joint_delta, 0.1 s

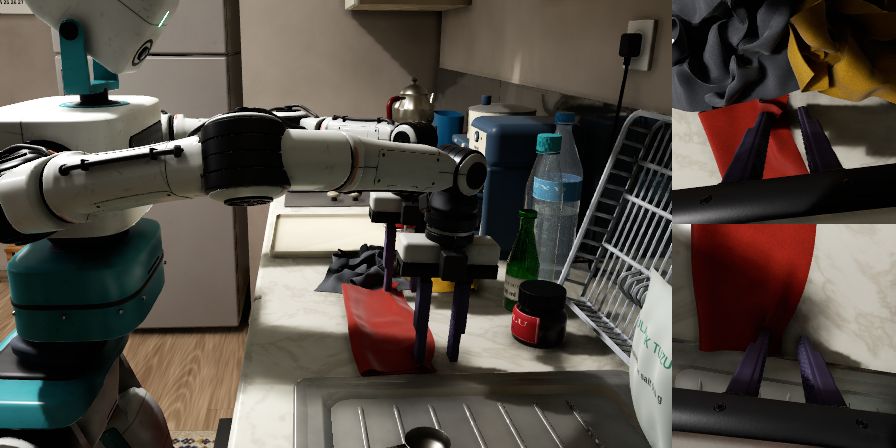R joints 105 25 -115 64 -68 82 -56, 572 -204 25, -5 0 -100, 100 1 -5, 35. L joints 91 6 -86 54 91 -96 -41, 560 41 25, -5 0 -100, 100 0 -5, 35. Torso joints 336. Base. Camera 389 -973 446, 5 96 -29, 100 -5 0

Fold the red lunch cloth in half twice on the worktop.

R500500500500500500500500 B500500500
